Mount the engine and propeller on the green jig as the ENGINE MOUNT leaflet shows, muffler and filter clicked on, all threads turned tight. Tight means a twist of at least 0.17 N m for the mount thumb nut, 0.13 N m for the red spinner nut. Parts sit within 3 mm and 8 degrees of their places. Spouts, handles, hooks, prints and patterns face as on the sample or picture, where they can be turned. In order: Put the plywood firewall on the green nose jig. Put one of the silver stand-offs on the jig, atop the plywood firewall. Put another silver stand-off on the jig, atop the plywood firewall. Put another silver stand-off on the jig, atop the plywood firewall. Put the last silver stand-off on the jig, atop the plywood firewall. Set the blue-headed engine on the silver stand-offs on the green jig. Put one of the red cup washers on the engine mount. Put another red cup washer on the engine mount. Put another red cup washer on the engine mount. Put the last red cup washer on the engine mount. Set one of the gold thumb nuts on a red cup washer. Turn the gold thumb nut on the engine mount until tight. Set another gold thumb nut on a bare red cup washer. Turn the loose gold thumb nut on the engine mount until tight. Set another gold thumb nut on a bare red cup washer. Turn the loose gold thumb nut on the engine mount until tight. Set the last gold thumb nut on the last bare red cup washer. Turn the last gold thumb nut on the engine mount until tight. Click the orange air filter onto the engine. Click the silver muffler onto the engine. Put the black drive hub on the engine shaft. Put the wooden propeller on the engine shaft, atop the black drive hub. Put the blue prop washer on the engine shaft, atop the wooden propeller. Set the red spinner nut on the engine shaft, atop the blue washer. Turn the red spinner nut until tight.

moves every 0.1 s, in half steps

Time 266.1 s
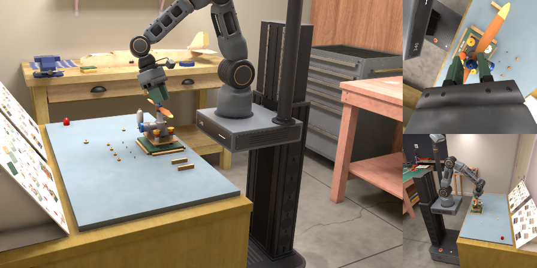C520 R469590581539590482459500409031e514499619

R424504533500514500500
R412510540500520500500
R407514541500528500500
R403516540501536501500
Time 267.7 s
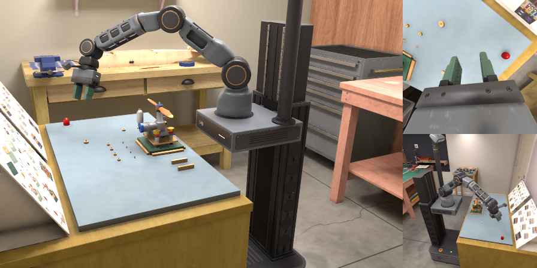C520 R386601617484590460408501540040e474527633

R408520555500544503500
R410530553499536501500
R424546544500530500500
R447562532501522501500
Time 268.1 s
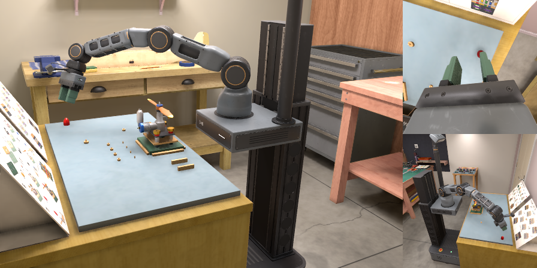C520 R367608628474591466423501563040e463547637

R468560519500514503500
R485544507
R494526503
R497510500501502501500
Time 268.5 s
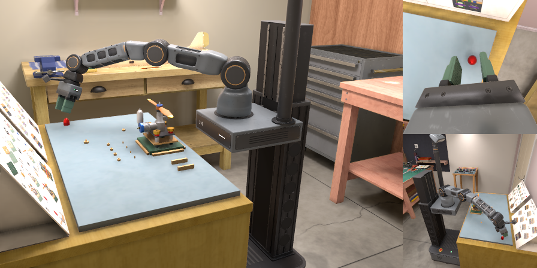C520 R363618631471590468427501568040e460558638

hold
R501500499500500500500
hold
hold
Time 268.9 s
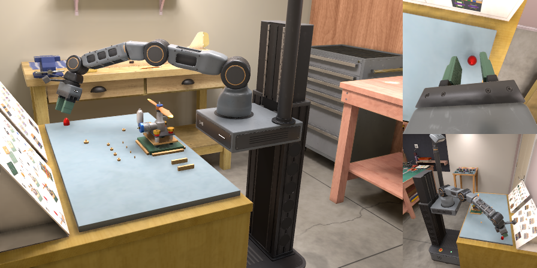C520 R363619631471590468427500568040e461557638

hold
R500508500
R500518500
R500530500
R500538500
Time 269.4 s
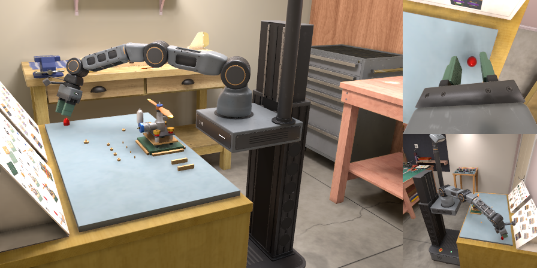C520 R363622631471590468427501568040e460559638

R500542500
R500536500
R500524500
R500514500
